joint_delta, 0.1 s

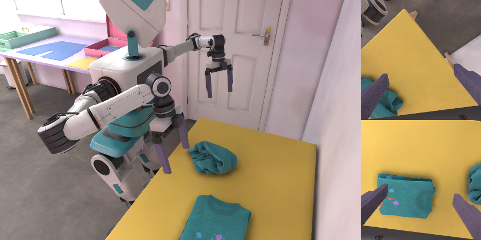R joints 112 68 -89 120 -81 98 -127, 411 -299 238, 21 -1 -98, 2 100 0, 128. L joints 94 78 -74 126 -80 92 -162, 378 295 198, 17 -14 -97, 52 85 -3, 128. Torso joints 312. Base. Camera 707 -893 811, -36 76 -54, 91 42 -1

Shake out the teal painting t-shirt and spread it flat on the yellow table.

L521485479503495503490500 B500500500
